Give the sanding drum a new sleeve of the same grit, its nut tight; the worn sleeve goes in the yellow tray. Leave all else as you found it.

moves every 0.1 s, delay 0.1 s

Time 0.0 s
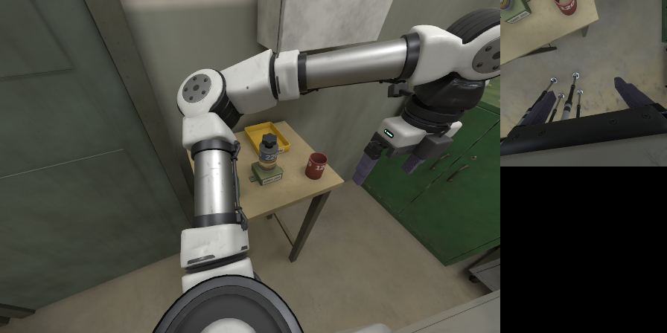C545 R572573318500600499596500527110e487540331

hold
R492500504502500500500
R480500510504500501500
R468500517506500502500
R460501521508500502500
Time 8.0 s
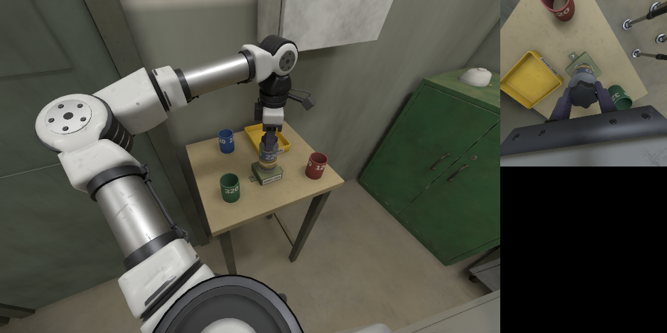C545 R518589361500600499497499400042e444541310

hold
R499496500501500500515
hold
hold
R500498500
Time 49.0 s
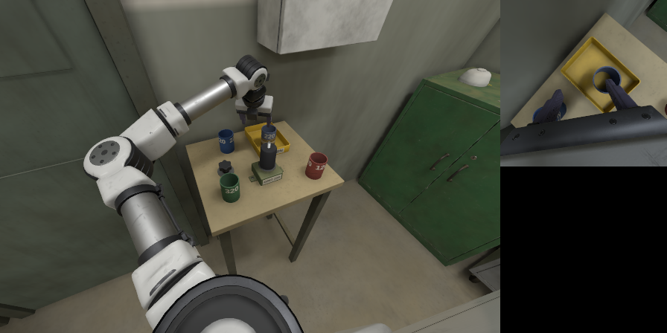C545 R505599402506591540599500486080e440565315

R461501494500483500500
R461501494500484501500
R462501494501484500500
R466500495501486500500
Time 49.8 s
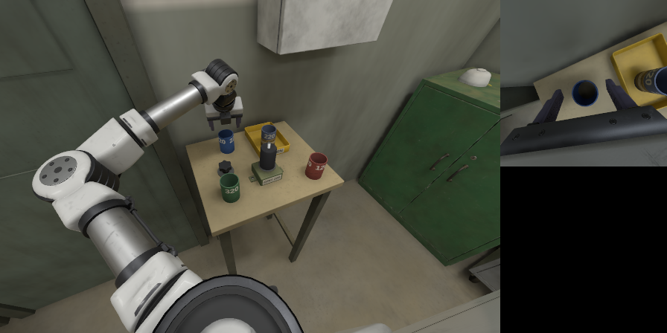C545 R480599397491591541598499522080e430563304

hold
hold
hold
R500513500501500501490
R501525500e497516499
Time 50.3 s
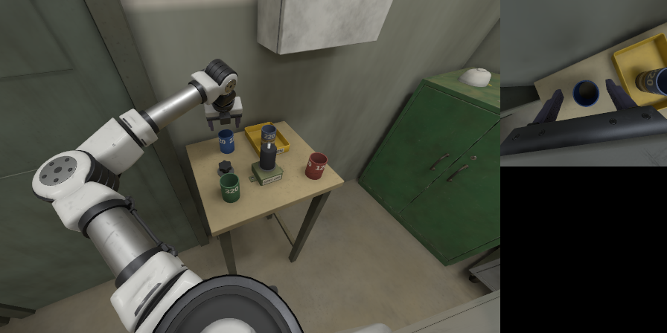C545 R480601398491591541598500522080e430564304

R501530501
R501527501
R500516500
hold
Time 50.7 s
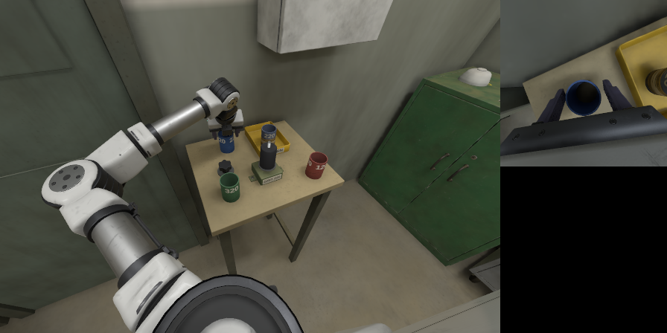C545 R481611398490590542598500522070e429569304

R500501500
R500500500500500500460
R500500500500500500460
R500500500500500500460
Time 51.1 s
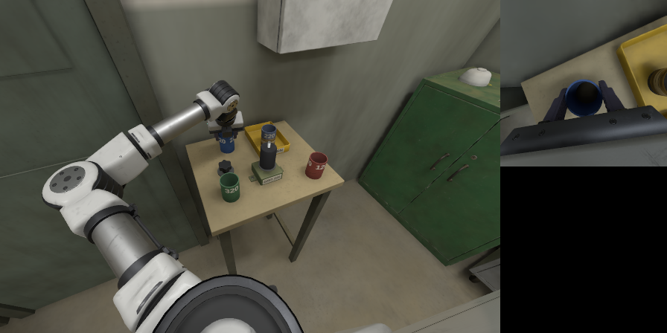C545 R481611398490590542598500522055e429569304

R500500500500500500490
R500500500500500500490
R500500500500500500490
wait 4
R500485500
R500469500
R501456499
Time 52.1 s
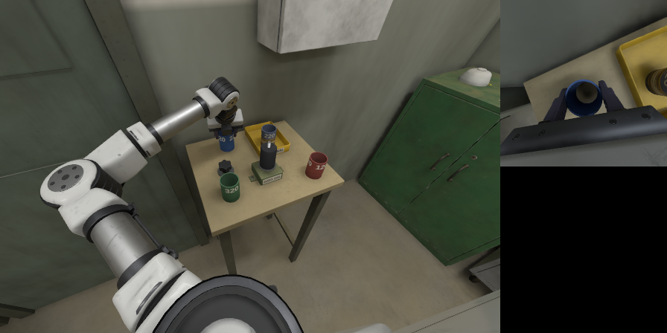C545 R480605398490590542598500522055e430566304

R501450499
R502446499e507475502
R504447496500501500500e508477503
R513453488499503500500
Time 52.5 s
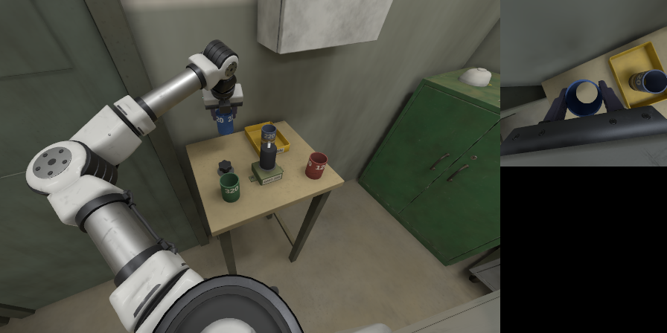C545 R481584397491590542598500521055e433556305

R523462480499505500500
R532475472500507500500
R537488466500508500500
R539496464500508500500
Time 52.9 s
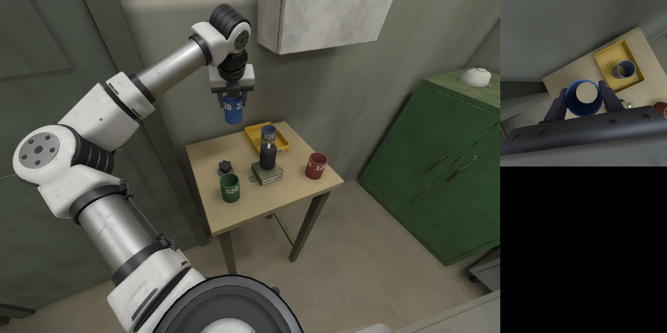C545 R494572386495590542599500512055e434549304

R540499464499509500500
R541500463499509500500
R539500464500509500500
R534500469500508499500
